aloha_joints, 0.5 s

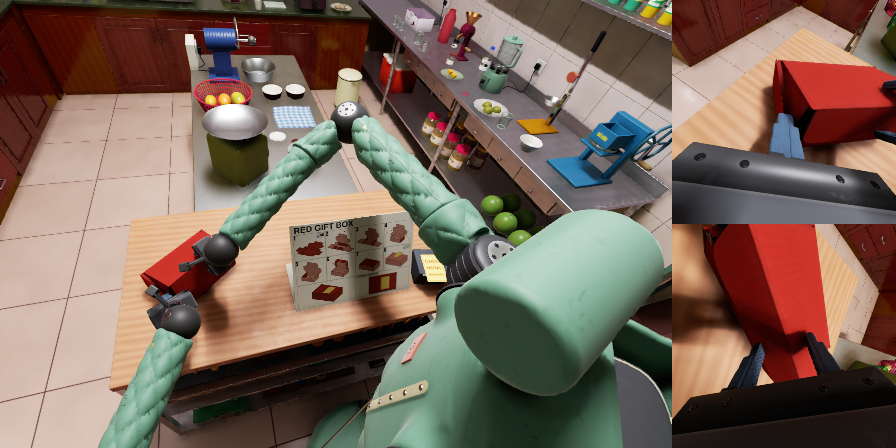R joints 96 35 -119 113 47 -69 13, 790 -118 118, 55 -11 -83, 81 -15 56, 58. L joints 56 38 -77 112 18 -58 61, 807 26 91, 74 -30 -61, -38 -93 1, 0. Torso joints 746. Base. Camera 257 257 1006, 21 -63 -75, -88 -45 13
[0.977, 0.665, -1.352, 1.947, 0.311, -1.014, 1.065, 0.00, 1.683, 0.614, -2.071, 1.966, 0.827, -1.197, 0.233, 0.53, 0.746, 0.000, 0.000, 0.000]

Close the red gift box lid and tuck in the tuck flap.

[0.976, 0.663, -1.358, 1.941, 0.317, -1.017, 1.059, 0.00, 1.681, 0.622, -2.078, 1.976, 0.789, -1.173, 0.214, 0.54, 0.746, 0.000, 0.000, 0.000]
